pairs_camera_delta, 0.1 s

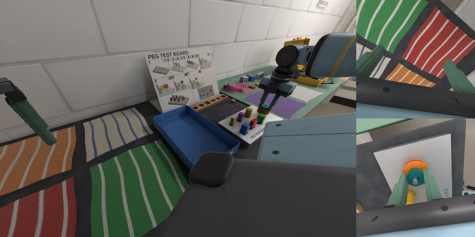R 401 -57 562, -1 79 61, 56 51 -65, 28. L -231 56 143, 0 80 60, -58 49 -65, 110. Base. Head -54 37. Camera 371, 0 -80 -60

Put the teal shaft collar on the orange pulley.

R: position x=+0 y=+0 z=+0 grip=+12 | head pan=+0.1 tilt=+0.0
